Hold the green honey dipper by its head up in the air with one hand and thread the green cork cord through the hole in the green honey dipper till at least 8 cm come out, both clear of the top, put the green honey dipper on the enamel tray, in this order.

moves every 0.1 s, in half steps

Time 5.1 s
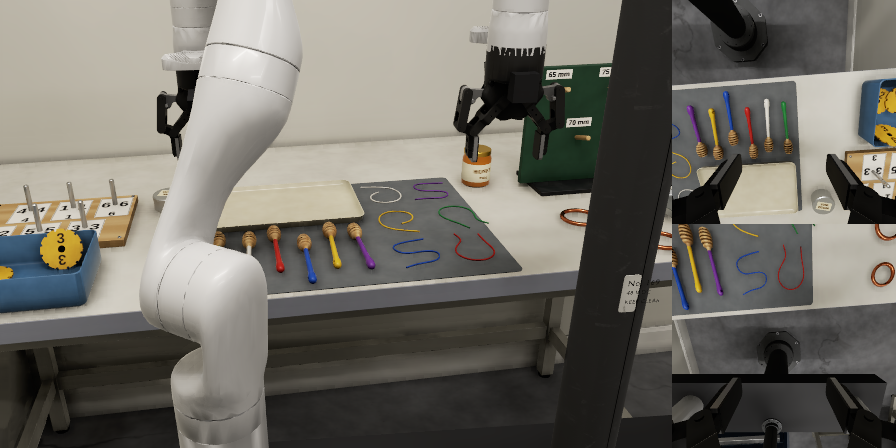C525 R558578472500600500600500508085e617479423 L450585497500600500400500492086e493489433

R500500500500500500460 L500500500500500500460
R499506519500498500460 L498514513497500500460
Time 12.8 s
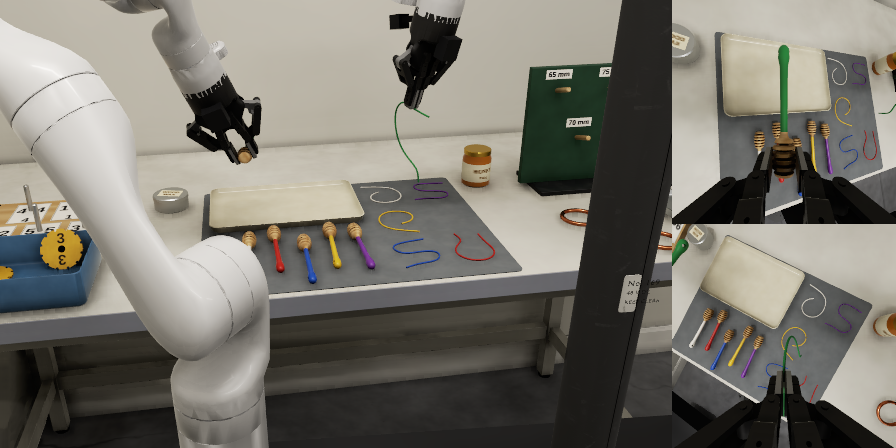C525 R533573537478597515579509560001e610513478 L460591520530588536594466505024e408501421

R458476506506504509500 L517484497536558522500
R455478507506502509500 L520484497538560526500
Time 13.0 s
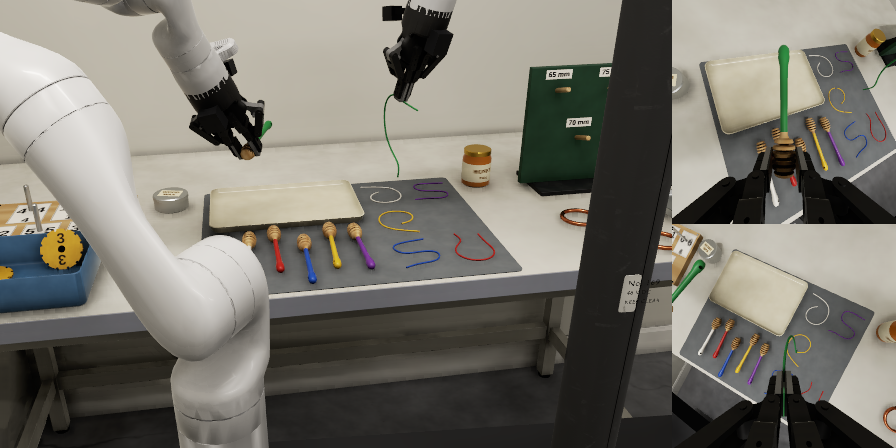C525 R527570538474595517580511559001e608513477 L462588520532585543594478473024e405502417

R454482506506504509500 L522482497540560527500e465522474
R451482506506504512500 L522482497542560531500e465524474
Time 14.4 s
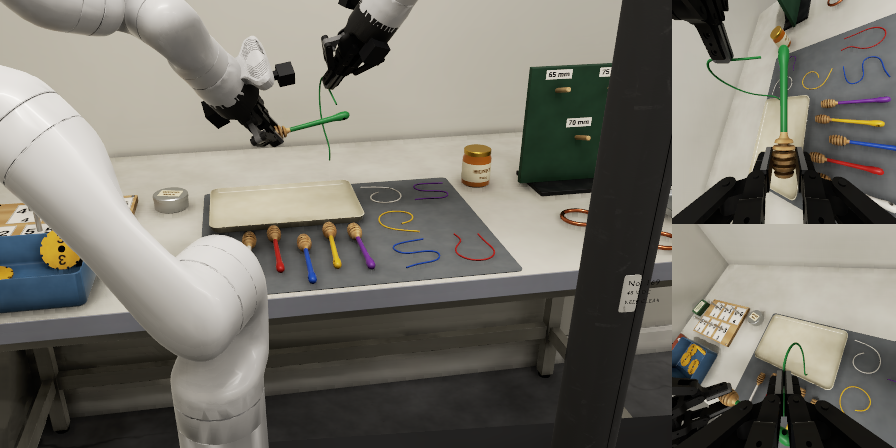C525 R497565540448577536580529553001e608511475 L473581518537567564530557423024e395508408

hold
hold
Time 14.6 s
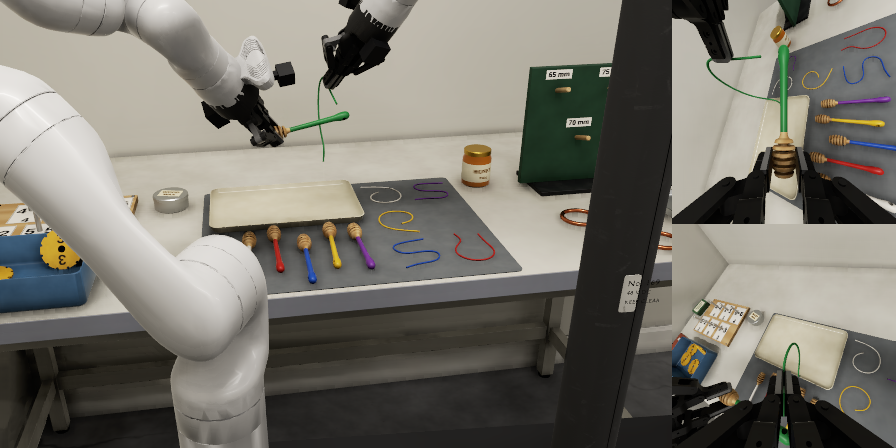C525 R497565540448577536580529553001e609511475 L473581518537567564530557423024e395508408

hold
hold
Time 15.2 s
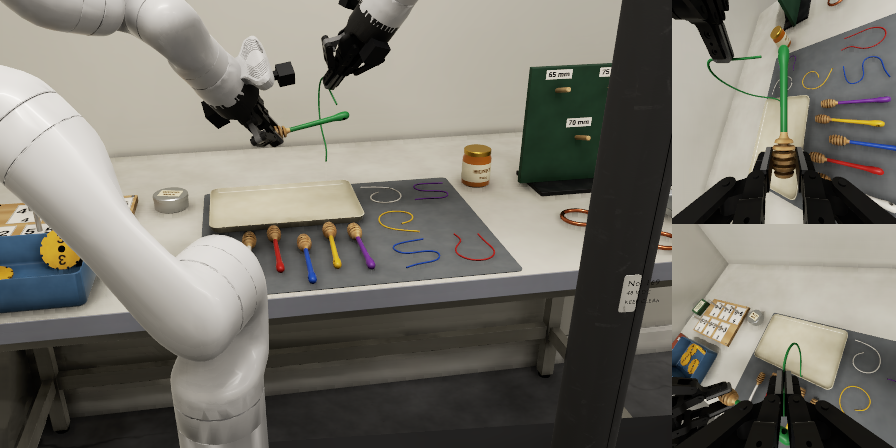C525 R497565540448577536580529553001e608511475 L473581518536567564530557423024e395508408

hold
hold
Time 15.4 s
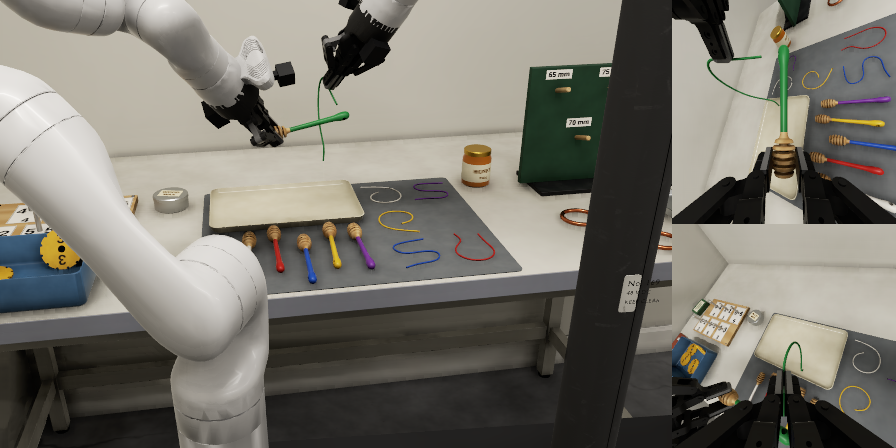C525 R497565540448577536580529553001e608511475 L473581518536567564530557423024e395508408

hold
hold
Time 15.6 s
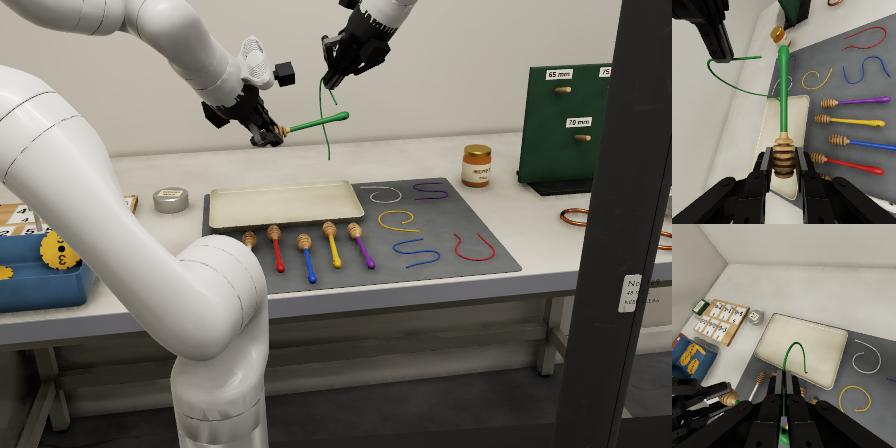C525 R497565540448577536580529553001e608511475 L473581518536567564530557423024e395508408

hold
hold
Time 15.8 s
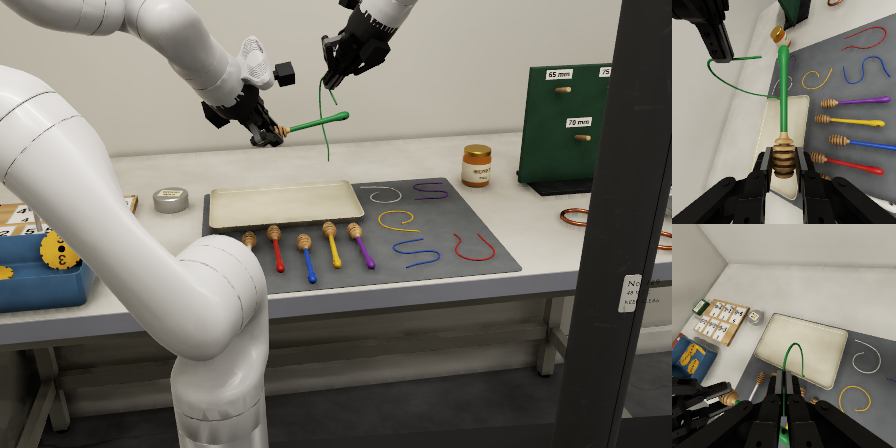C525 R497565540448577536580529553001e608511475 L473581518536567564530557423024e395508408

hold
hold
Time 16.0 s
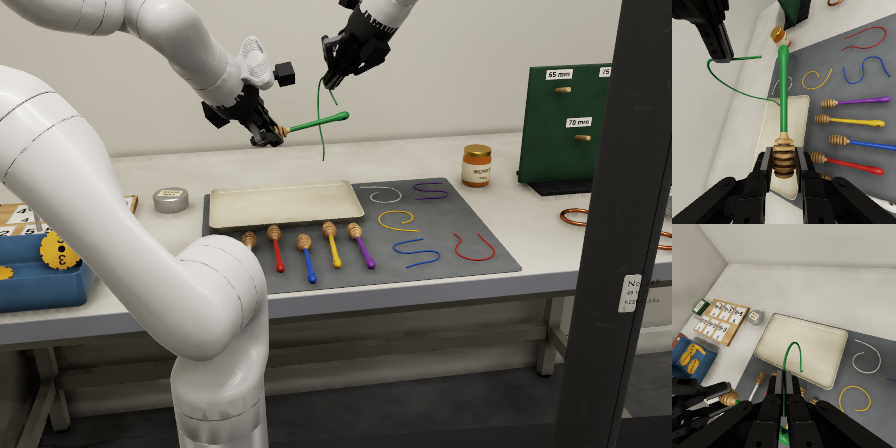C525 R497565540448577536580529553001e608511475 L473581518537567564530557423024e395508408

hold
hold
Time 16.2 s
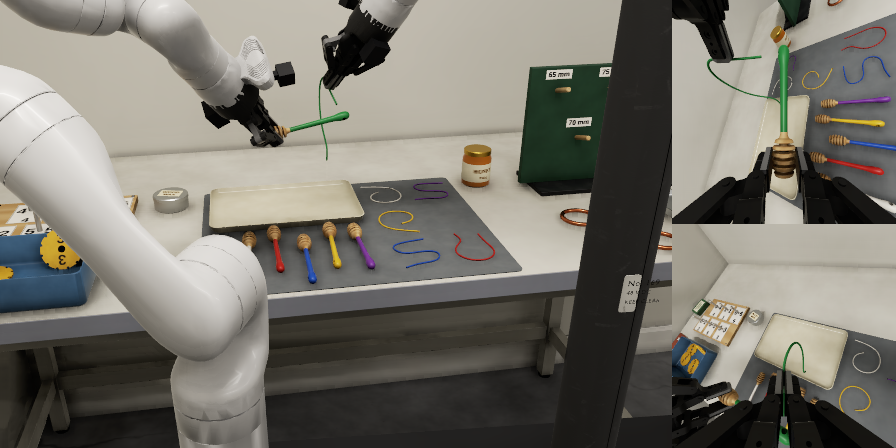C525 R497565540448577536580529553001e608511475 L473581518537567564530557423024e395508408

hold
hold
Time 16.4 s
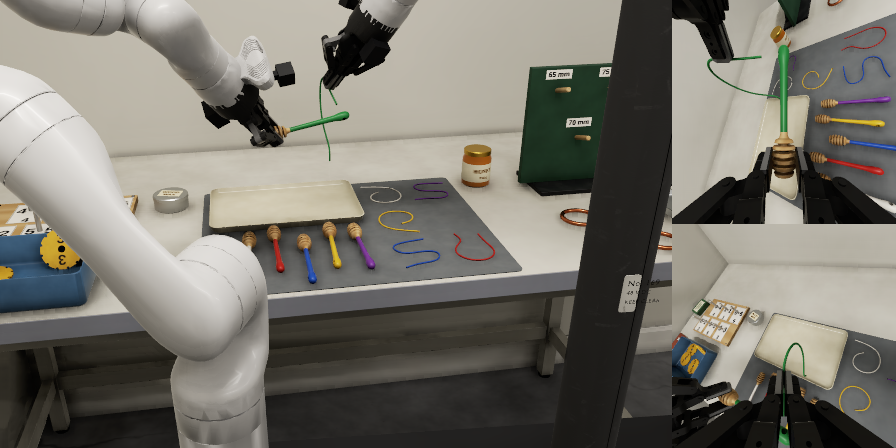C525 R497565540448577536580529553001e608511475 L473581518537567564530557423024e395508408

hold
hold
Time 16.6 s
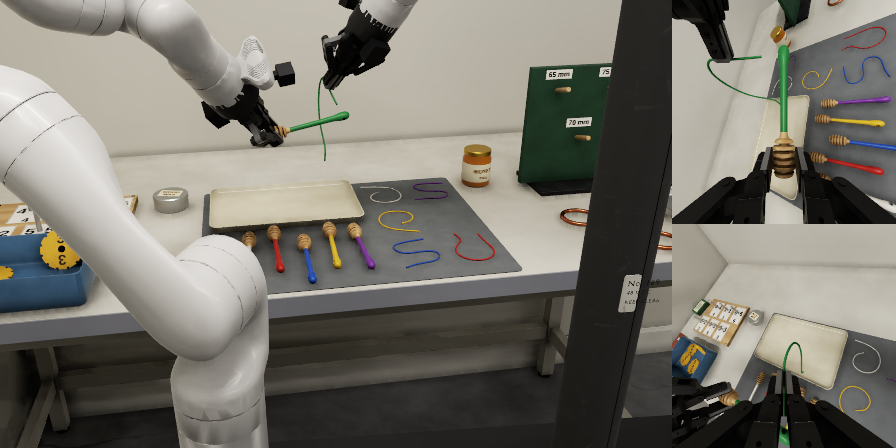C525 R497565540448577536580529553001e608511475 L473581518537567564530557423024e395508408

hold
hold
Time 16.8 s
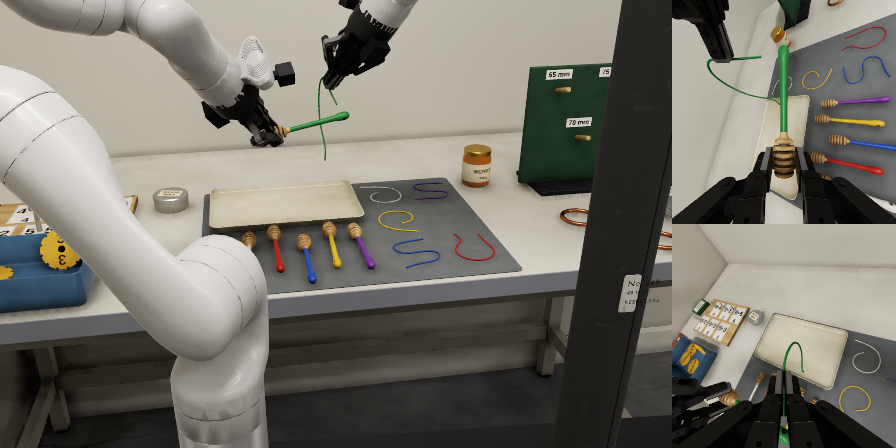C525 R497565540448577536580529553001e608511475 L473581518537567564530557423024e395508408

hold
hold
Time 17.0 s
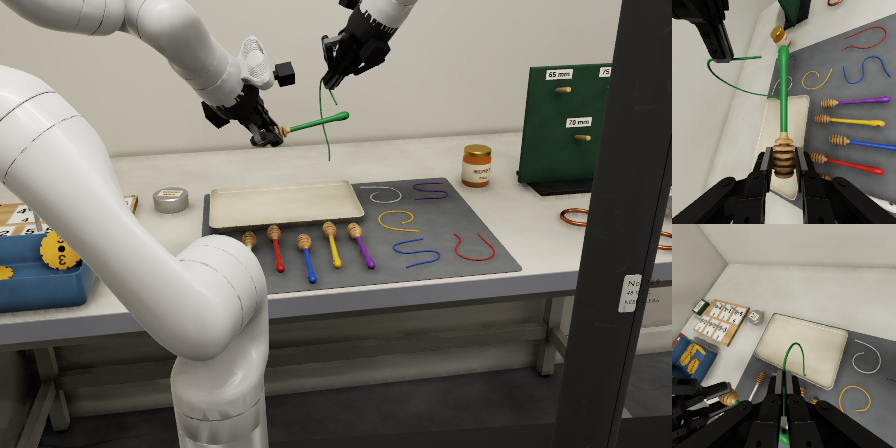C525 R497565540448577536580529553001e608511475 L473581518537567564530557423024e395508408

hold
hold
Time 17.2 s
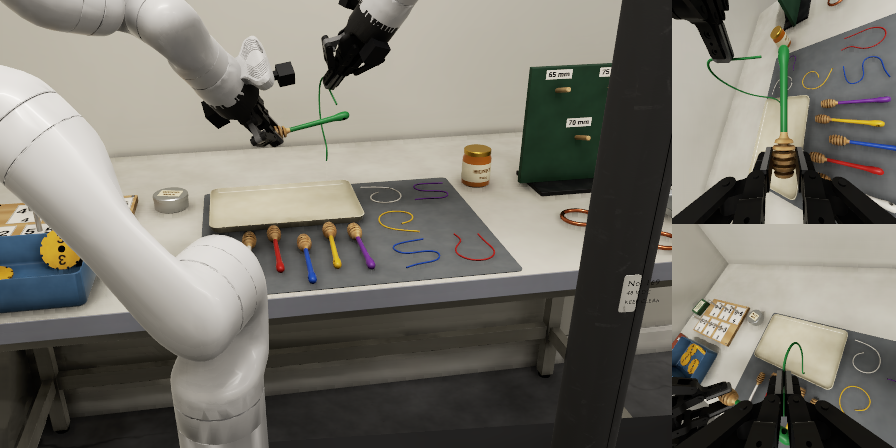C525 R497565540448577536580529553001e608511475 L473581518537567564530557423024e395508408

hold
hold
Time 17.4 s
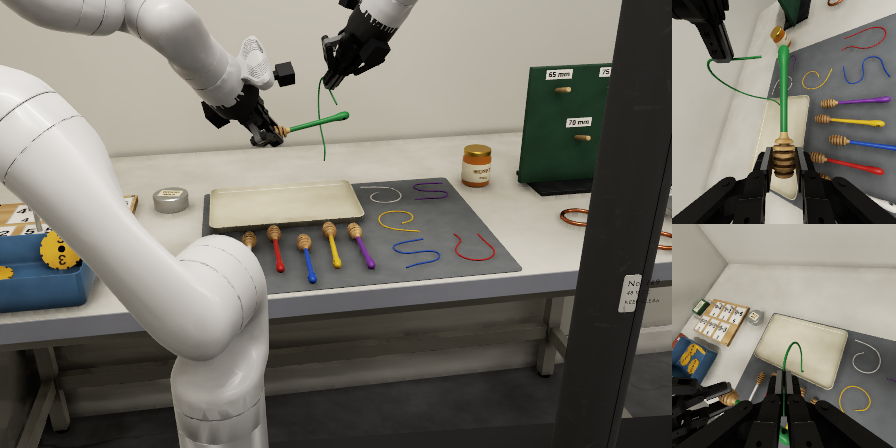C525 R497565540448577536580529553001e608511475 L473581518537567564530557423024e395508408

hold
hold
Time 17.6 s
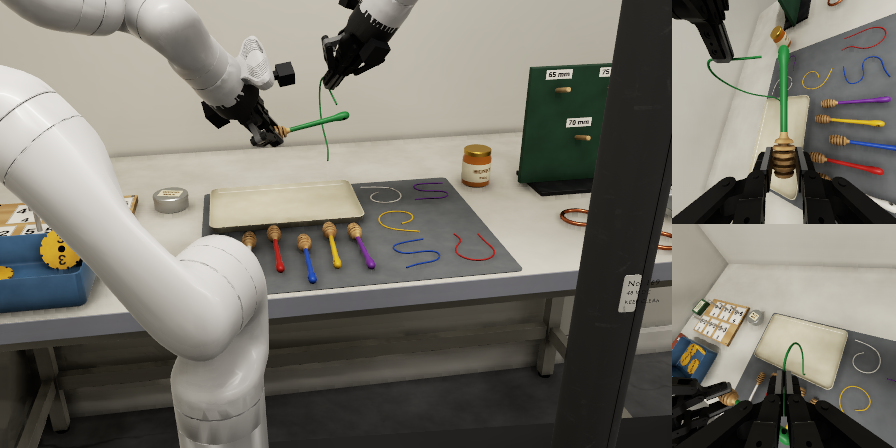C525 R497565540448577536580529553001e608511475 L473581518537567564530557423024e395508408

hold
hold
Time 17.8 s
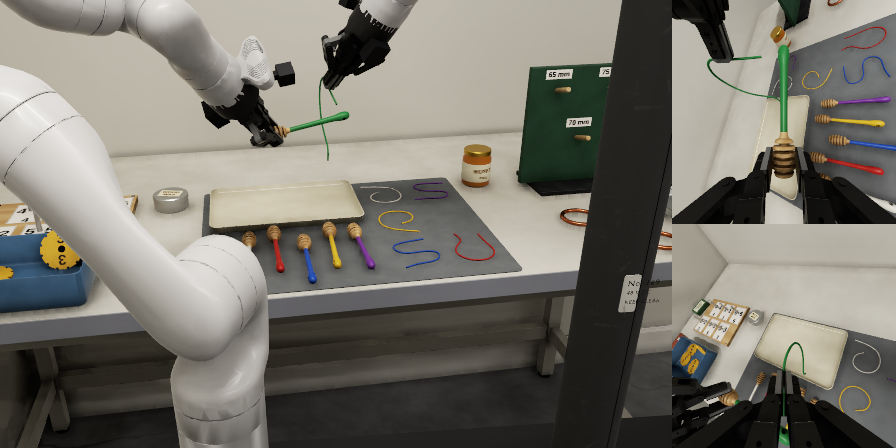C525 R497565540448577536580529553001e608511475 L473581518537567564530557423024e395508408

hold
hold
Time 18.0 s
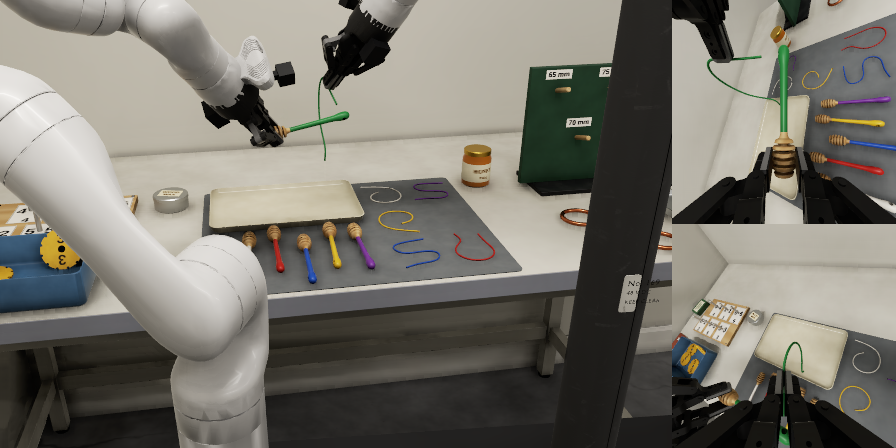C525 R497565540448577536580529553001e608511475 L473581518537567564530557423024e395508408

hold
hold
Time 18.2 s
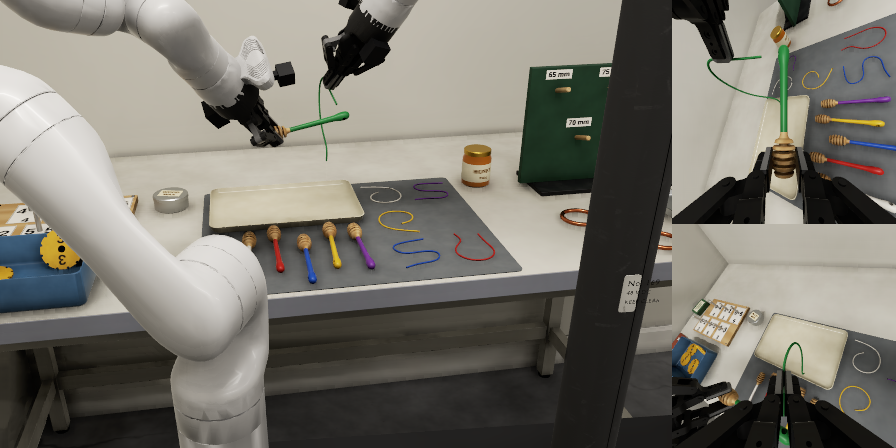C525 R497565540448577536580529553001e608511475 L473581518537567564530557423024e395508408

hold
hold
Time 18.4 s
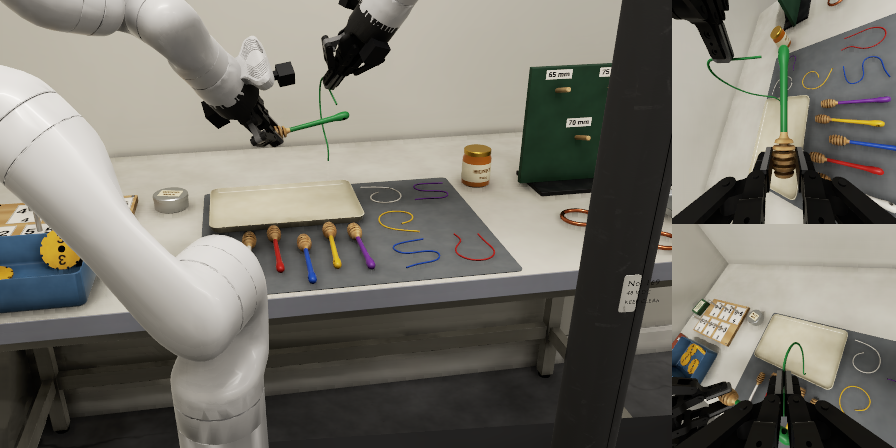C525 R497565540448577536580529553001e608511475 L473581518537567564530557423024e395508408

hold
hold
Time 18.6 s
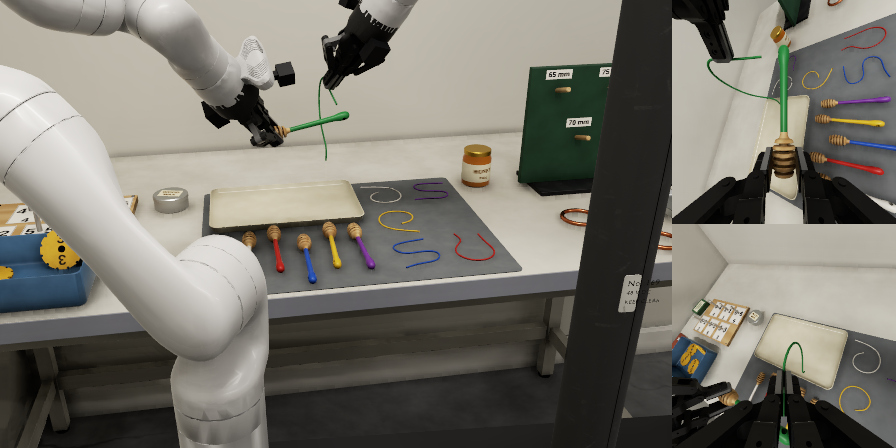C525 R497565540448577536580529553001e608511475 L473581518537567564530557423024e395508408

hold
R504504495
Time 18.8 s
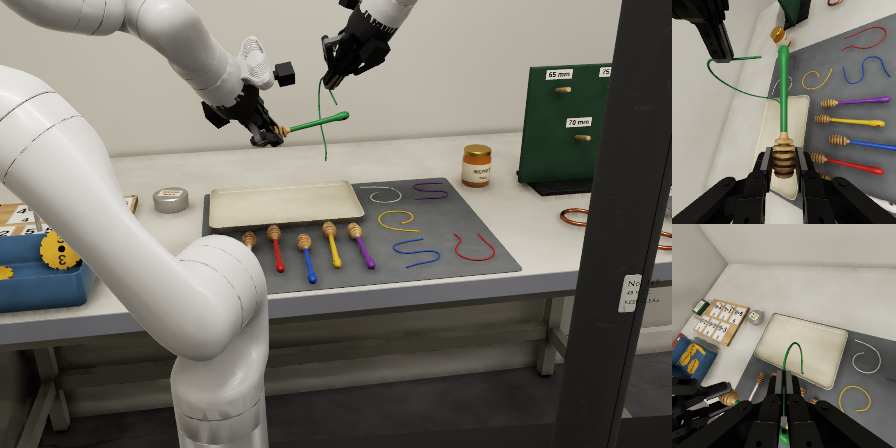C525 R497565540448577536580529553001e608511475 L473581518537567564530557423024e395508408

R507508490
R508508489
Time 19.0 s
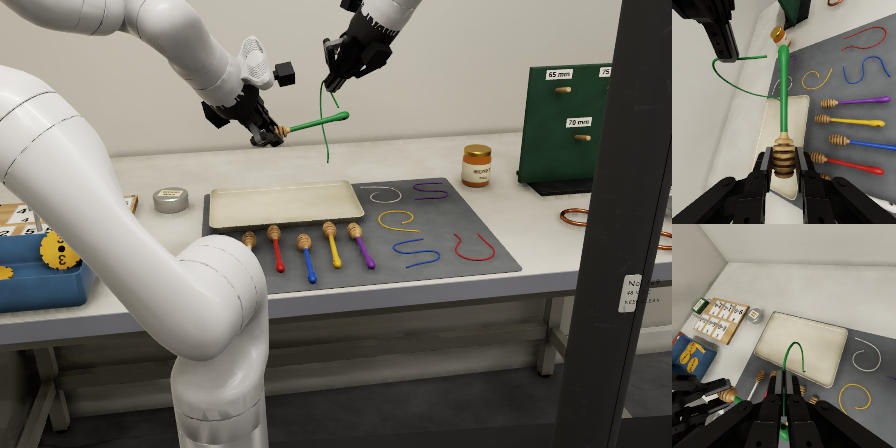C525 R498566539448577536580529553001e610510474 L473581518537567564530557423024e395508408

R507506490
R505506489
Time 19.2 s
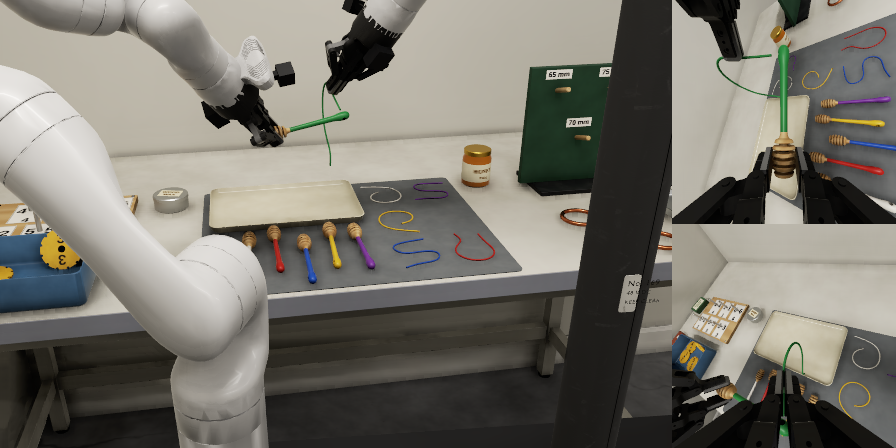C525 R499567538448577536580529553001e611509474 L473581518537567564530557423024e395508408

R504506488
R504506488
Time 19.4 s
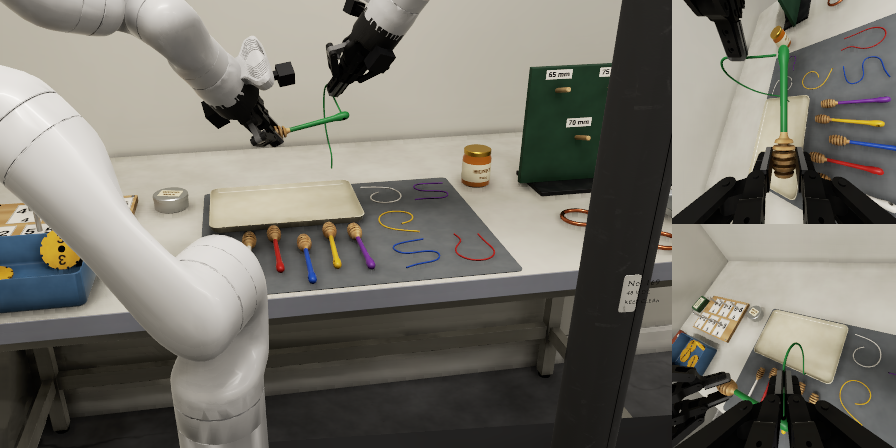C525 R499567536448577536580529553001e612508473 L473581518537567564530557423024e395508408

R505508489
R507512483
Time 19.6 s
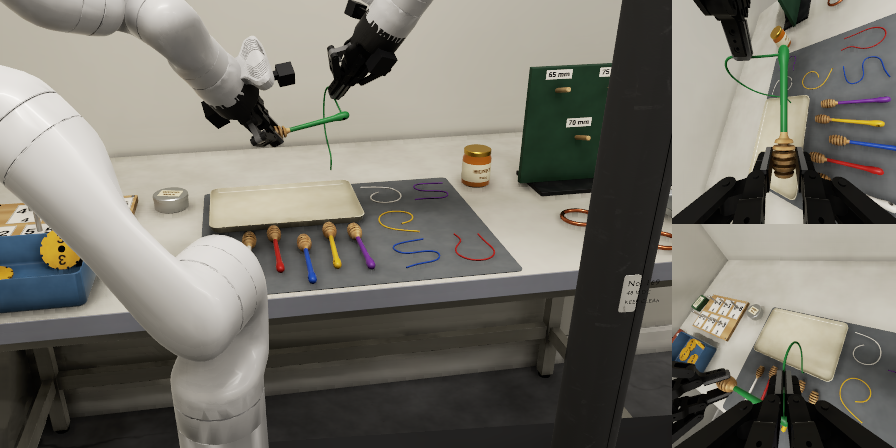C525 R500568535448577536580529553001e613507473 L473581518537567564530557423024e395508408

R509516477
R512516474
